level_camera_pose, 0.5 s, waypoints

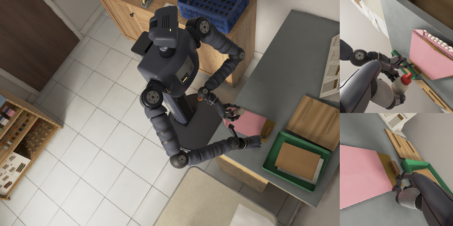R 81 1652 430, 12 99 3, 97 -12 21, 0, tips 33 78 94, 29 110 121, 5 40 64, -10 37 58, -22 38 55. L 1 1525 584, 97 24 -3, 11 -31 95, 32, tips 14 -20 125, 23 -67 125, 6 -68 125, -10 -43 56, -22 -42 51. Base. Camera 2454, -23 90 37, 97 25 0
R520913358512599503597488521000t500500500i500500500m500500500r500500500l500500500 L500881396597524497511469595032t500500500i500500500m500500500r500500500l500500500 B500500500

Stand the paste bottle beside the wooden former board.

R520914358511599502597489520000i500497501m500500501l501500500 L509879395591541499493518598018t501487498i499505499m500506498
